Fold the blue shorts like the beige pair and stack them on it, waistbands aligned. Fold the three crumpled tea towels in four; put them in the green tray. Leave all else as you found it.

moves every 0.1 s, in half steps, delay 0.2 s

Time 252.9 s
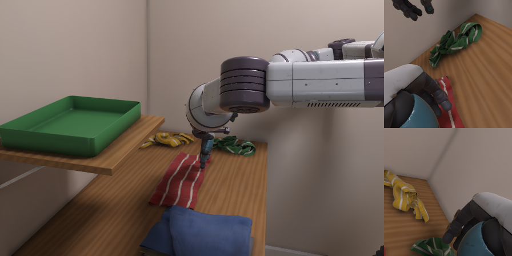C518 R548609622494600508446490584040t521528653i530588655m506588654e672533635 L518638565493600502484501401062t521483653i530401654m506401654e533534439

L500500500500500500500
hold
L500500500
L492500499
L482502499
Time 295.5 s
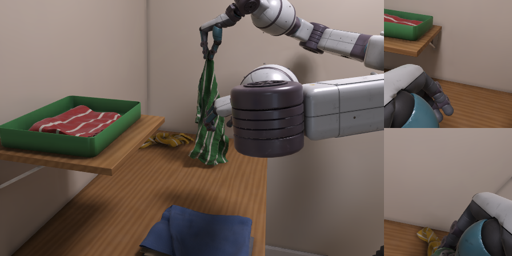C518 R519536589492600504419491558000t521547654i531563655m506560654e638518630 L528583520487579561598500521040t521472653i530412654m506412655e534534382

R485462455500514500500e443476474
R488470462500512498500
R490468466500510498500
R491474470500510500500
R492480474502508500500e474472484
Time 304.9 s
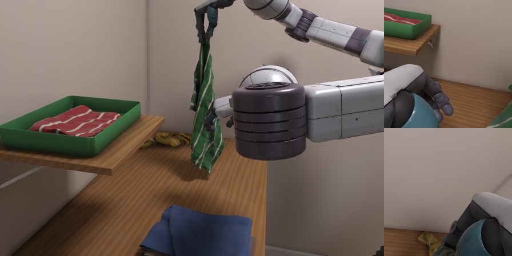C518 R513519570493600506425491565000t521547654i531563655m506560654e618505621 L528583519489578562598500519040t521472653i530412654m506412655e535535380

R500496500500474500500 L498502500502504500500e504496490
R502496500500472500500 L496504499502504500500e504496490
R502492500498470502500 L494502499502504500500
R500496500498468502500 L496506499502506500500
R500496500498466500500 L496504501502506500500
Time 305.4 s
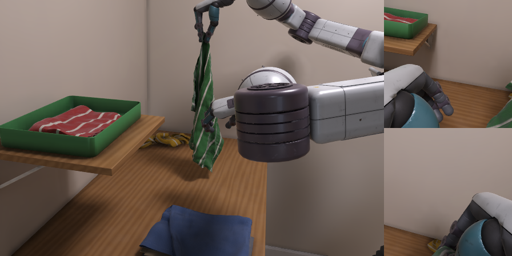C518 R513518570493600505414492550000t521547654i531563655m506560654e624507624 L527584519490578562599500516040t521472653i530412654m506412655e535534378

R500494500500466500500e523504510 L496504501502506500500
R498494500500466500500 L496504499504506501500
R500496500498466500500 L496506499504506501500
R500498500498466500500 L496506499502506498500
R500496500498464502500 L496504501502506498500
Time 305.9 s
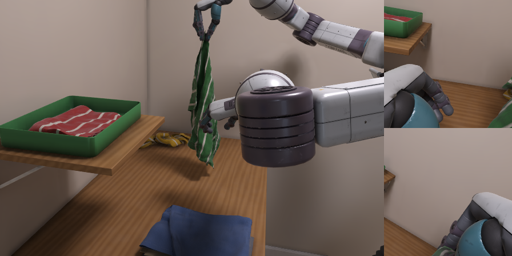C518 R513516570492600502402491519000t521547654i531563655m506560654e629509626 L526585520493576565599500510040t521472653i530412654m506412655e537535375

R500496502498464502500 L496504501502506500500
R502498502500466500500 L496506501502506500500
R500498500500466500500 L496504501504504501500
R500498498500464500500e500502500 L496504501504504501500
R500498498500462498500 L496506501502504500500
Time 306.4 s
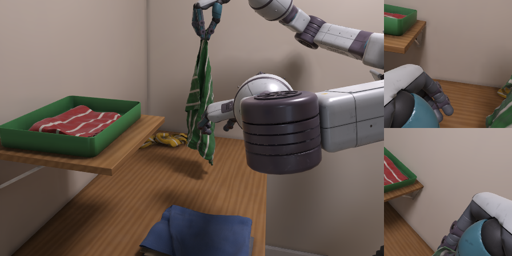C518 R513515569491600499401491490000t521547654i531563655m506560654e632512628 L525586520497575566600500505040t521472653i530412654m506412655e538536372

R500496500500462498500 L496504501502504498500
R500500500500464498500 L498506502504504499500
R500498500500464498500 L498504502504504501500
R500498498500462498500 L497504504504504501500
R500498498500462498500 L497504504502504500500
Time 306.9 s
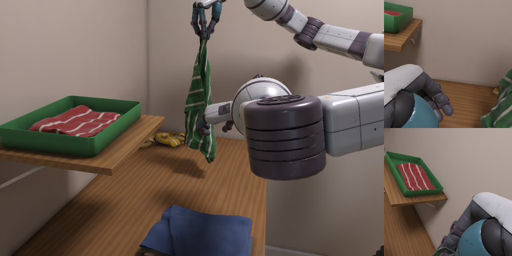C518 R513515569493600497411492455000t521547654i531563655m506560654e630513627 L524588520500573568600499501040t521472653i530412654m506412655e539538370

R500500500500462498500e475500490 L497506504502504500500
R500498500500462498500 L497504504504504499500
R500498498502464498500 L497504504504504499500e501500494
R500498498502464498500 L498504502504504501500
R500498498500462498500 L498504502504504501500
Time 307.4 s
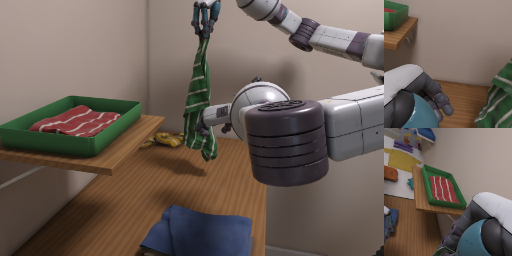C518 R514514569495600496432493427000t520547654i531562655m506560654e624515625 L524589522503571570600499497040t521472653i530412654m506412655e539540369

R500500498500462498500 L497504504502504500500
R500500498502462498500 L497504504502504498500
R500500500503464496500e465490480 L497506504504504499500
R500498500503464496500 L498506502504504501500
R500498498502464498500 L498504502502504500500
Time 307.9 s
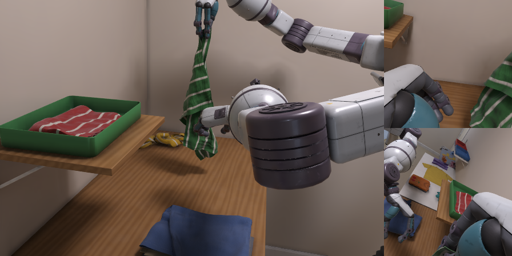C518 R514514568497600495458495410000t520547654i531562655m506560654e615516621 L523590522505570572600500493040t521472653i530412654m506412655e540540368

R501498496502464500500 L497504504502504500500
R500502500504464501500 L499506504504504499500
R500502500504464501500 L499506504
R500500498504464499500e471484477 L499502504504502501500
R500498498504464499500e475474478 L499502504504504501500
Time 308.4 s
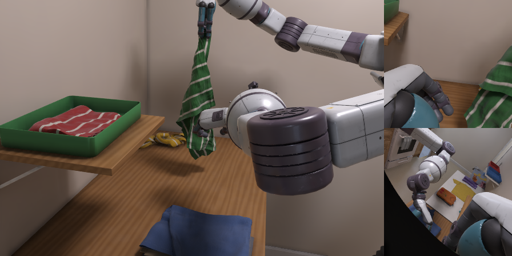C518 R514514568499600497490496401000t520547654i531562655m506560654e606514615 L522591523508568573599500490040t521472653i530412654m506412655e540542367

R502498498504464501500e481468481 L499506504
R502500498504466501500e485468483 L499506504502504498500
R502500500504466501500e485466483 L499506504502504498500
R500500500504464501500i498489496e483464481 L499506504504504499500
R500496498504466501500e496446485 L499504504
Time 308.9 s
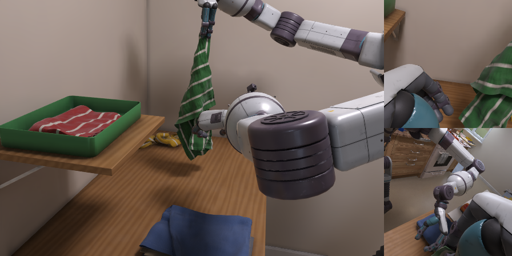C518 R514514568499600499526500403000t520547654i531562655m506560654e600508610 L522592525510565575599500487040t521472653i530412654m506412655e541543367

R500498498504468501500e501430484 L500504502502502500500
R502498498504470501500e507424483 L501502504502504500500
R502496500502472502500e509430483 L499500504
R502502502502476500500e507442483 L502506502502502498500
R500500500502478500500e503446480 L499504504
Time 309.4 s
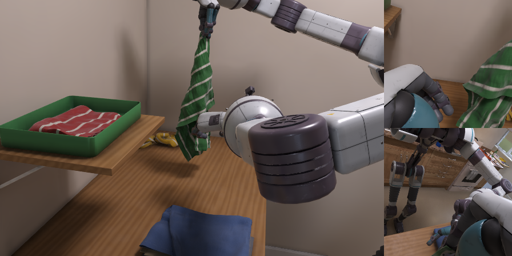C518 R514514568498600502554503416000t519547654i530562655m506560654e599493605 L522593526513564576599500483040t521472653i530412654m506412655e541544366

R500496498504480501500e506444479 L497500504502502500500
R500498498502482500500e504452478 L500502502502502500500
R502500500502486500500e499462482
R502496500502488502500e502468486 L500498502502502500500
R502504502502490500500e502476488
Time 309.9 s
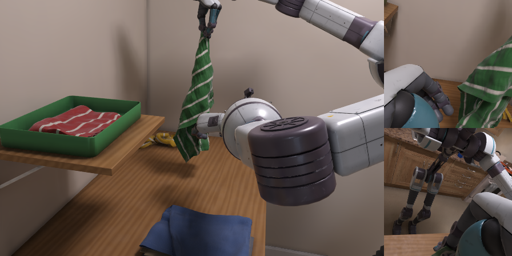C518 R515514569497600503569504427000t519547654i530561654m506560654e600479600 L522594527515563577598499482040t521472653i530412654m506412655e542546366

R500498502502492500500 L498500502
hold
R498498498500498500500
R500498500
hold
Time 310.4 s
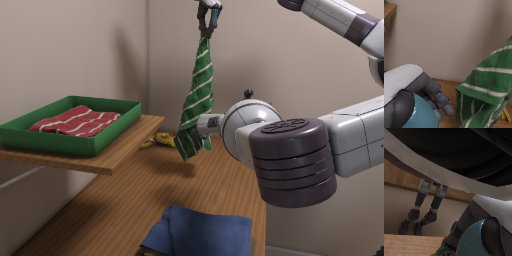C518 R515514569497600503575505434000t519547654i530561654m506561654e600474598 L522594527515562577598499481040t521472653i530412654m506412655e542546366

hold
hold
hold
hold
hold
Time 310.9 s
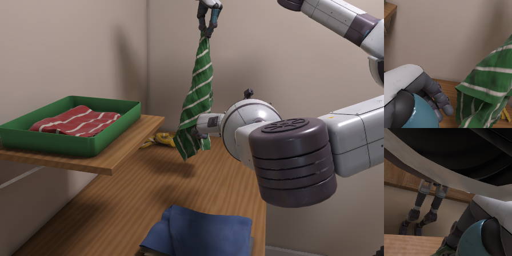C518 R515514569496600503575505435000t519547654i530561654m506561654e600474598 L522594527515562577598500481040t521472653i530412654m506412655e542546366

hold
hold
hold
hold
L495502503
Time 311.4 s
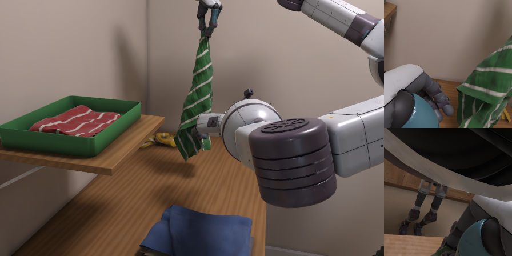C518 R515514569496600503575505435000t519547654i530561654m506561654e600474598 L522594527515562577598500481040t521472653i530412654m506412655e542546366

L491504507502502500500
L484506510502504500500
L480506513502506500500e494490511
L475508516502506498500
L473510518502508498500
L468514519502508498500
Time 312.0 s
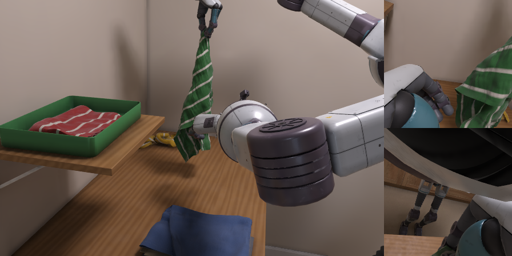C518 R515514569497600503575505435000t519547654i530561654m506561654e600474598 L519595529517561577598500478040t521472653i530412654m506412655e541546368

L466514521504508501500
L468516521504510501500
L470516519502510498500
L472512520502510498500
L477514516504510501500
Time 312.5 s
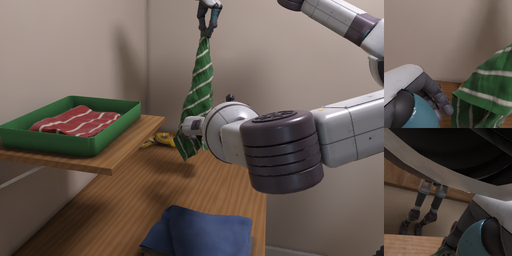C518 R515514569497600503575505435000t519547654i530561654m506561654e600474598 L512599534524559577595500470040t521472653i530412654m506412655e539544373

L481516515504510501500
L483518515502508498500
L486516514502508498500
L490516511504510499500
L494516509504510499500
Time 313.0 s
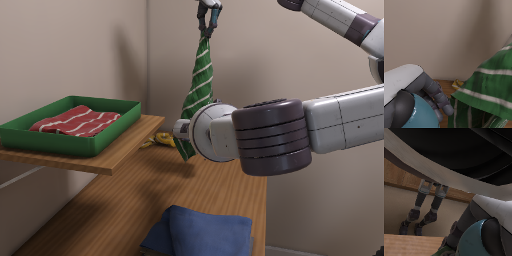C518 R515514569497600503575505435000t519547654i530561654m506561654e600474598 L506603539532556576592500461040t521472653i530412654m506412655e536541380

L497516508502510498500
L502516511502510498500
L508516515504512499500
L513520520504512499500
L514518525504512499500
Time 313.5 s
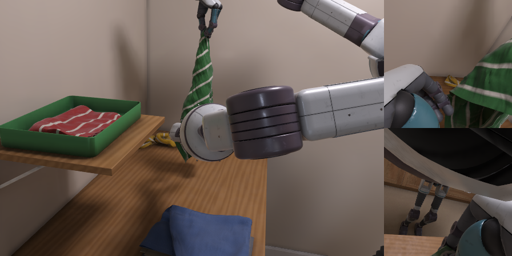C518 R515514569496600503575505435000t519547654i530561654m506561654e600474597 L505607542540553574588500453040t521472653i530412654m506412655e534538386

L514518525502510498500
L514516525502510498500
L516516523502506498500
L516516523
L515516519
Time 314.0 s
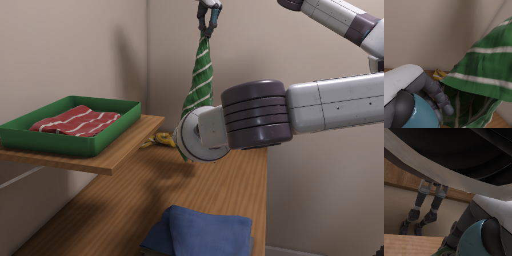C518 R515514569497600503575505435000t519547654i530561654m506561654e600474598 L509612548549551571582500443040t521472653i530412654m506412655e532538395

L513512516500500500500
L510510514
L510508514
R500500500 L506506511
L505504507
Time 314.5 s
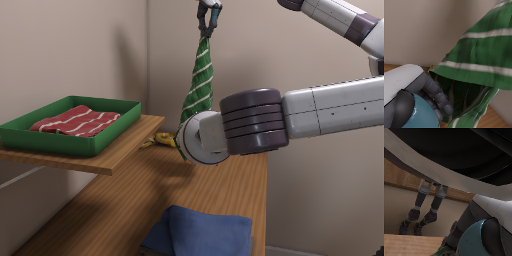C518 R515514569496600503575505435000t519547654i530561654m506561654e600474598 L513615552550550571582500443040t521472653i530412654m506412655e532542399

L502502502
hold
L500500500
hold
Lt500498500i500501500m500502500
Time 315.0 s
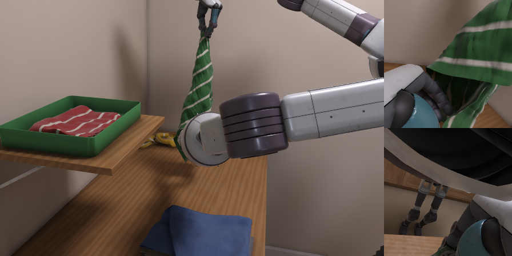C518 R515514569496600503575505435000t519547654i530561654m506561654e600474598 L514616554550550571582500443040t521472653i530412654m506412655e532544400

Lt500494500i500504500m500505500
Lm500505500
L500500500i500504500m500505500
Lt500497500i500504500m500505500
Lt500497500i500504500m500505500
Lt500497500i500505500m500506500
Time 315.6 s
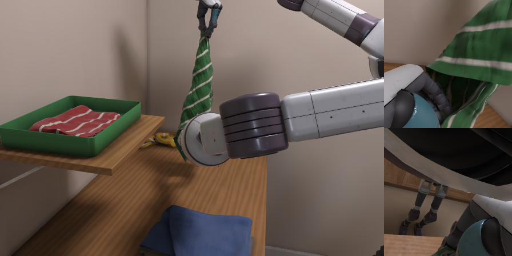C518 R515514569497600503575505435000t519547654i530561654m506561654e600474598 L514616554550550571582500443029t521466653i530416654m506418655e532544400

Lt500496500i500505500m500506500
Lt500496500i500505500m500506500
Lt500496500i500505500m500506500
Lt500496500i500505500m500506500
Lt500496500i500505500m500506500
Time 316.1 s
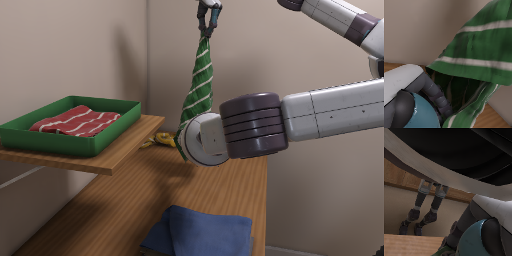C518 R515514569497600503575505435000t519547654i530561654m506561654e600474598 L514616554550550571582500443016t522461653i530424655m506427655e532544400

Lt500496500i500505500m500506500
Lt500496500i500505500
Lt500496500i500505500
Lt500496500i500506500m500502499
Lt499495500i500506500m500504500
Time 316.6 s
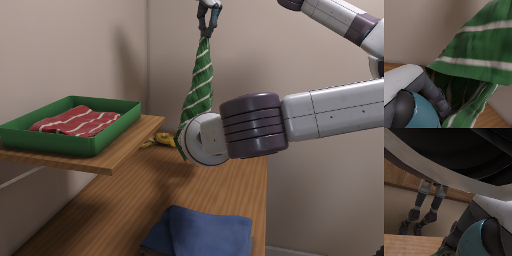C518 R515514569497600503575505435000t519547654i530561654m506561654e600474598 L514616554550550571582500443002t522455653i530431655m506435655e532544400

Lt499495500i500506499
Lt500494500m500503500
Lt501495499
Lt501489496i499509497m500504497
Lt502484495i499512496m501506497
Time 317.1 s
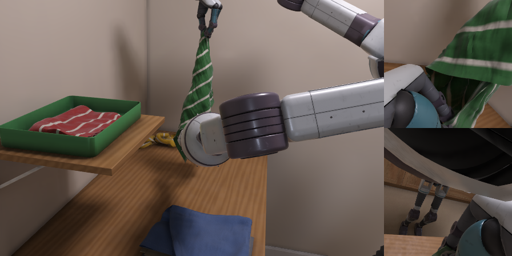C518 R515514569497600503575505435000t519547654i530561654m506561654e600474598 L514616554550550571582500443000t521453655i530436655m506438656e532544400

Lt502482494i499513495m501506497
hold
L502500502
hold
hold
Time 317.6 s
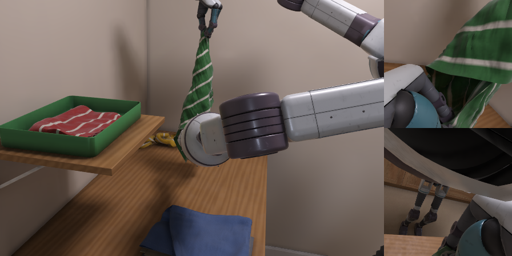C518 R515514569497600503575505435000t519547654i530561654m506561654e600474598 L514616554550550571582500443000t521453654i531437655m506438655e532544400

hold
hold
L502500502
hold
hold
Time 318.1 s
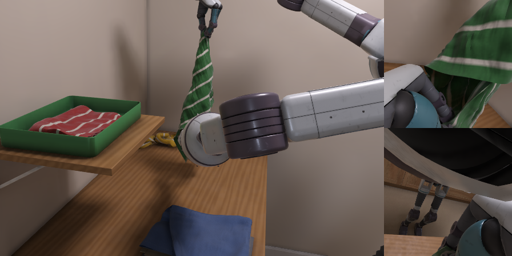C518 R515514569497600503575505435000t519547654i530561654m506561654e600474598 L514616555550550571582500443000t521453654i531437655m506438655e532545400

hold
hold
L502500500
hold
L502500502
hold
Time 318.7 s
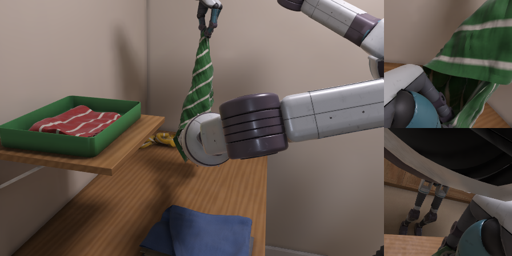C518 R515514569497600503575505435000t519547654i530561654m506561654e600474598 L515616555550550571582500443000t521453654i531437655m506438655e532545400

hold
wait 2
R500500500500502500500
R500500500500506500500
R500500500500510500500e506496503 L500500498
R500500500498514500500e508492503 L500500498500498502500
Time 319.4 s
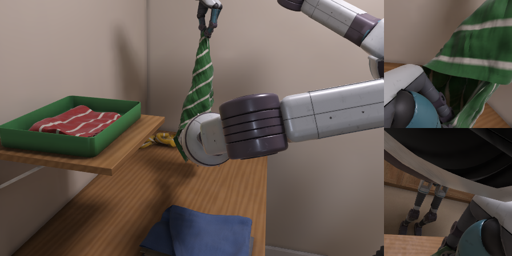C518 R515514569497600503575505434000t519547654i530561654m506561654e600474598 L515616555550550571582500443000t521453654i531437655m506438655e533545400

R500498498498516500500 L501498496
R500500498498518500500 L503500496498498502500
R498500500498520500500 L503496496
R498502502500524500500 L503498496500498502500
R500502502500526498500 L501500494500496502500
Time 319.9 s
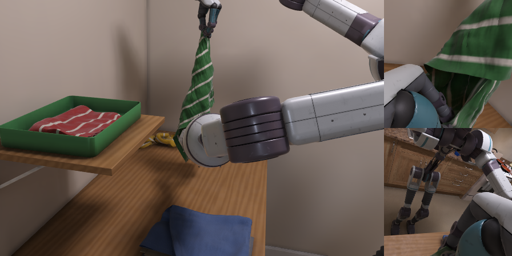C518 R515514568498600503565504424000t519547654i530561654m506560654e602473599 L515616554548551571583501444000t521453654i531437655m506438655e533546399

R500500500498528498500 L503500494
R500498498498532500500e522494516 L503496494498496502500
R500500500498534500500 L503498492498496502500
R500498500498534500500 L503498492499496504500
R500504500496534497500 L504502490500496502500
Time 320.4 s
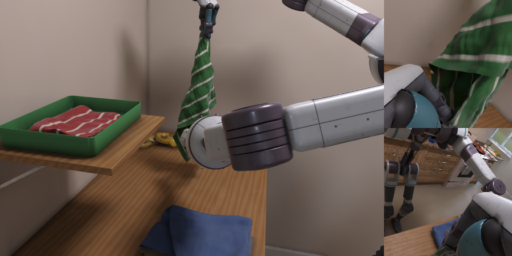C518 R515514568500600503543503410000t520546654i530561654m506560654e606473602 L515616553545553572584501446000t521453654i531437655m506438655e534548396

R498500502496534497500e526520527 L501498492498496502500
R498498502498534500500 L501494492498496502500
R500502502498534500500e528520529 L503498492498496502500
R502496500498534500500e528520529 L503494492499496504500
R502500500496534499500 L503496492e504504489
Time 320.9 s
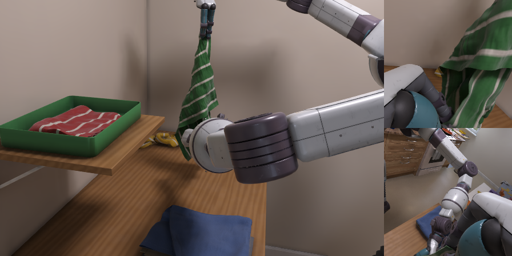C518 R514515568503600501516501401000t520546654i530561654m506560654e612476608 L516616551541555573586502449000t521453654i531437655m506438655e535552392

R500504502496536499500 L504500490498496502500
R499498504496536499500 L501494492498496502500
R502500502496536499500 L504498490497496504500
R502502502496536499500 L504498490497496504500
R502500502496536501500e541498519 L504496490497496504500
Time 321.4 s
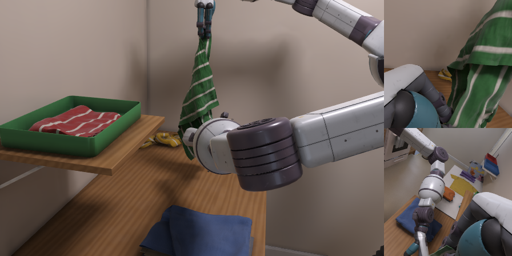C518 R514515569504600498480498402000t520546654i530561654m506560654e620479614 L516614548537557573588504453000t521453654i531437655m506438655e536553388

R503498505496536501500 L503494492497496504500
R505500505496536499500 L504498490496496501500
R503500505496536499500 L504494490498496502500
R501500504496536501500e540498515 L502494490497496504500
R503500505496536501500 L502496488497496504500
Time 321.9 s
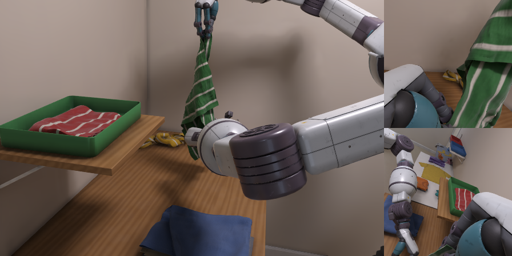C518 R515515569503600493449496414000t520546654i530561654m506560654e630479619 L517614546533560573590505456000t521453654i531437655m506438655e537555385

R505500507496536499500e534514518 L504492489497496504500
R505500507496536499500 L504496489496496501500
R503502507496536499500 L504496489496496501500
R505500507496534501500 L502494488495496503500
R505500507496532501500 L504494487495496505500
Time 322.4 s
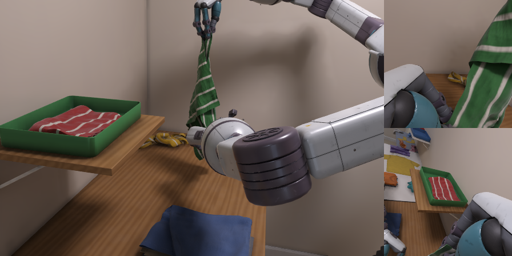C518 R516515571501599489424494436000t520546654i530561654m506560654e639480623 L518612543528563572591506459000t521453654i531437655m506438655e538555382

R507502509494528501500e526520515 L505490485495496505500
R509502510492526501500 L505490485493496505500
R510506514492524501500 L505488485493496507500
R511506516491524503500 L505488485493496507500e497480491
R513506516492524501500e530522513 L503486480493496507500
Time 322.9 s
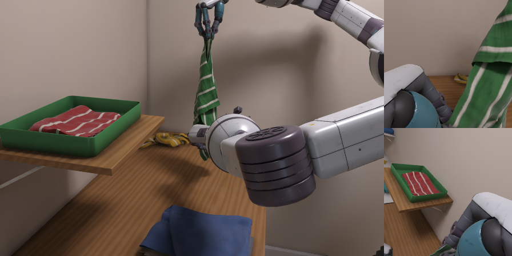C518 R517515572497598483409490459000t521546654i530561654m506560654e647483626 L518610539522568570592508463000t521453654i531437655m506438655e539554379

R515504517492524501500e530530515 L503482480491496507500
R515508517494524501500 L507486481491496505500
R513506516493522503500 L505482483493496505500
R514508514494520501500 L505486483493496505500
R514506514494518501500 L503488484495496505500
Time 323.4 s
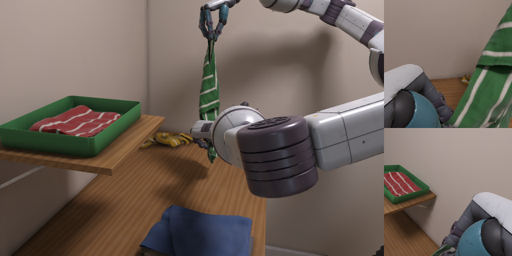C518 R521517577492597477403487481000t521546654i530561654m506560654e656489630 L519606534515573566593511466000t521453654i531437655m506438655e539548376

R512504512494516501500e521520508 L502486486495498503500
R510506512496512499500e515526509 L502490486495498503500
R508504512496510499500 L502490490495498503500
R507504509498510500500 L503492492
R505504507498508500500 L501494492498498502500
